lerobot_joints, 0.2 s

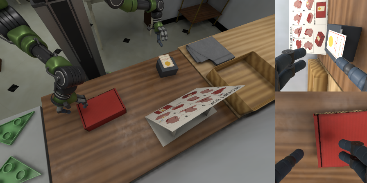R joints -23 2 86 -38 -103 -72, 446 -136 149, 0 0 -100, -3 100 0, 59, tips 0 -39 145, 12 38 146, -12 37 147. L joints 95 -1 73 33 -86 -115, 242 520 149, 94 -23 -26, -26 6 -96, 51, tips 0 34 146, 12 -33 147, -12 -33 147. Torso joints 830. Base. Camera 770 13 736, -40 25 -88, 48 88 3
{"right_j1.pos": -23.2, "right_j2.pos": 2.2, "right_j3.pos": 86.4, "right_j4.pos": -37.8, "right_j5.pos": -102.6, "right_j6.pos": -72.1, "right_grip.pos": 47, "right_thumb_x.pos": 0.0, "right_thumb_y.pos": -38.5, "right_thumb_z.pos": 145.1, "right_index_x.pos": 11.5, "right_index_y.pos": 37.5, "right_index_z.pos": 146.1, "right_middle_x.pos": -11.5, "right_middle_y.pos": 37.4, "right_middle_z.pos": 146.6, "left_j1.pos": 95.3, "left_j2.pos": -0.9, "left_j3.pos": 73.1, "left_j4.pos": 32.8, "left_j5.pos": -85.8, "left_j6.pos": -115.2, "left_grip.pos": 40, "left_thumb_x.pos": 0.0, "left_thumb_y.pos": 34.3, "left_thumb_z.pos": 145.7, "left_index_x.pos": 11.5, "left_index_y.pos": -33.4, "left_index_z.pos": 146.7, "left_middle_x.pos": -11.5, "left_middle_y.pos": -33.3, "left_middle_z.pos": 146.9, "t1.pos": 830.5, "forward.pos": 0.0, "left.pos": 0.0, "turn_left.pos": 0.0}

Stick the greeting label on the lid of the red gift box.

{"right_j1.pos": -23.3, "right_j2.pos": 2.1, "right_j3.pos": 86.6, "right_j4.pos": -37.8, "right_j5.pos": -102.7, "right_j6.pos": -72.1, "right_grip.pos": 47, "right_thumb_x.pos": 0.0, "right_thumb_y.pos": -38.8, "right_thumb_z.pos": 145.1, "right_index_x.pos": 11.5, "right_index_y.pos": 37.8, "right_index_z.pos": 146.1, "right_middle_x.pos": -11.5, "right_middle_y.pos": 37.3, "right_middle_z.pos": 146.7, "left_j1.pos": 95.4, "left_j2.pos": -0.5, "left_j3.pos": 71.8, "left_j4.pos": 32.8, "left_j5.pos": -85.1, "left_j6.pos": -115.7, "left_grip.pos": 40, "left_thumb_x.pos": 0.0, "left_thumb_y.pos": 33.9, "left_thumb_z.pos": 145.0, "left_index_x.pos": 11.5, "left_index_y.pos": -33.1, "left_index_z.pos": 146.6, "left_middle_x.pos": -11.5, "left_middle_y.pos": -33.0, "left_middle_z.pos": 146.9, "t1.pos": 830.5, "forward.pos": 0.0, "left.pos": 0.0, "turn_left.pos": 0.0}
